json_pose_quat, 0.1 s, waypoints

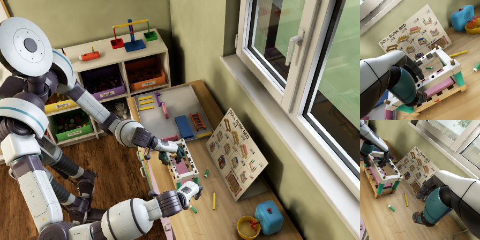R 777 -334 274, 8 13 -99, 56 81 15, 40, tips 22 28 153, 33 88 154, 9 88 154. L 665 -35 165, 7 3 -100, -94 -34 -8, 37, tips 21 -28 153, 33 -86 155, 9 -86 154. Base. Camera 843 -1106 1564, -8 70 -71, 100 6 -5
{"right": {"position": [0.777, -0.334, 0.274], "rotation": [0.021, 0.298, 0.951, 0.074], "gripper": 0.040, "thumb": [0.022, 0.028, 0.153], "index": [0.033, 0.088, 0.154], "middle": [0.009, 0.088, 0.154]}, "left": {"position": [0.665, -0.035, 0.165], "rotation": [0.033, -0.819, 0.572, -0.021], "gripper": 0.037, "thumb": [0.021, -0.028, 0.153], "index": [0.033, -0.086, 0.155], "middle": [0.009, -0.086, 0.154]}, "base": [0.000, 0.000, 0.000]}

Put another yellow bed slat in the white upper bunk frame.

{"right": {"rotation": [0.018, 0.298, 0.952, 0.073]}, "left": {"position": [0.665, -0.035, 0.170], "gripper": 0.035, "thumb": [0.022, -0.031, 0.153], "middle": [0.010, -0.086, 0.154]}, "base": [0.000, -0.001, 0.000]}
